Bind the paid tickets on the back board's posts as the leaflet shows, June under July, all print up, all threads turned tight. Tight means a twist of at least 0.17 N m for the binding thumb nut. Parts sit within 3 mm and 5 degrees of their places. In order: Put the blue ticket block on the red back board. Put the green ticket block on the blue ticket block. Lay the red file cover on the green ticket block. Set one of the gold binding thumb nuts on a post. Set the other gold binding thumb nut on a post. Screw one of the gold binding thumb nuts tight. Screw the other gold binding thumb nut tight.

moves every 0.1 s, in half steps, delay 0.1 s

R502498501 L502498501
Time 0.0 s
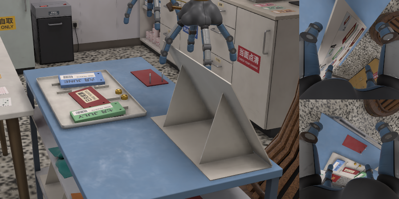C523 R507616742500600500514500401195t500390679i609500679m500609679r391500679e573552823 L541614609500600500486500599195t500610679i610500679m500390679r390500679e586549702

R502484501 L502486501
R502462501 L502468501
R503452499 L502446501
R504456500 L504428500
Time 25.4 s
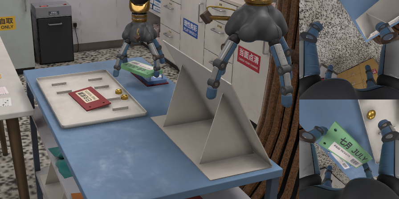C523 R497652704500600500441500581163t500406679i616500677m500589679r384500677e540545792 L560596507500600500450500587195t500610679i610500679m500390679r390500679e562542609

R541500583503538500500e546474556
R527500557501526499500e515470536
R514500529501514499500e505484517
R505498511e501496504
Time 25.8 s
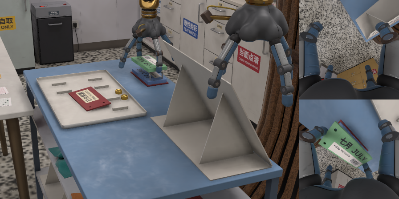C523 R503652718500600501460499592163t500406679i616500677m500589679r385500677e548541802 L560596507500600500450500587195t500610679i610500679m500390679r390500679e562542609

Re496500498
hold
hold
hold
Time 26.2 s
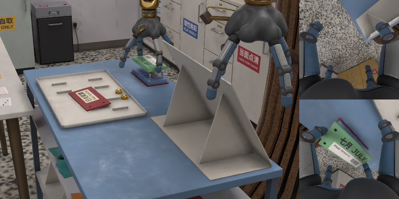C523 R503652718500600501460499592163t500406679i616500677m500589679r385500677e548541802 L560596507500600500450500587195t500610679i610500679m500390679r390500679e562542609

hold
R503498497
hold
hold
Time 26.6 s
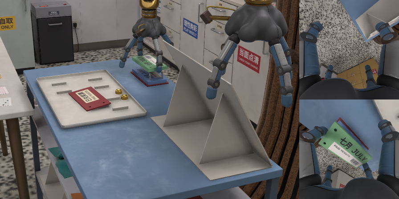C523 R503652718500600501460499592163t500406679i616500677m500589679r385500677e548541802 L560596507500600500450500587195t500610679i610500679m500390679r390500679e562542609

hold
R503504500500500503500
R503512500501502504500
R503512500
R503510500
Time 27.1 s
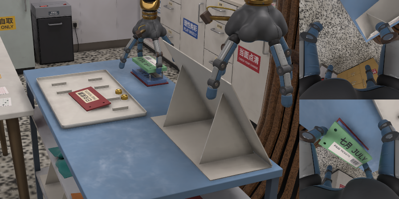C523 R503654718498600502461498592163t500406679i616500677m500589679r385500677e549542801 L560596507500600500450500587195t500610679i610500679m500390679r390500679e562542609

R503508500
R503508500
hold
hold
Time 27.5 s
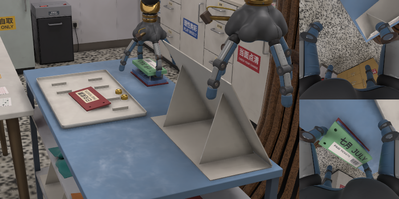C523 R503657718499600502461498592163t500406679i616500677m500589679r385500677e549543800 L560596507500600500450500587195t500610679i610500679m500390679r390500679e562542609

hold
R503510500
R503522500
R504524499
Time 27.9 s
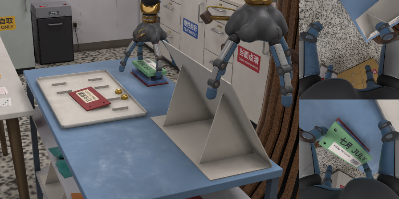C523 R503659718499600502461498592163t500406679i616500677m500589679r385500677e549544800 L560596507500600500450500587195t500610679i610500679m500390679r390500679e562542609

R503518497t500518501m500474500
R501508499t500506501m500491501
R503500500t500499500m500501500
Rt500499500m500501500
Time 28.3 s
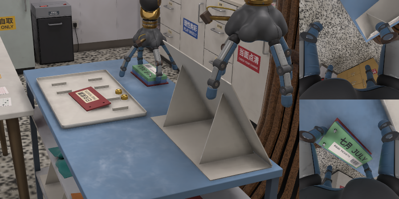C523 R503662718499600502461498592165t500405679i616500677m500590679r385500677e549545799 L560596507500600500450500587195t500610679i610500679m500390679r390500679e562542609

Rt500499500m500501500
Rt500498500m500502500
Rt500494500i506500497m500507500r494500497
Rt500492500i516500491m500510500r483500491
Rt500495500i520500488r483500490
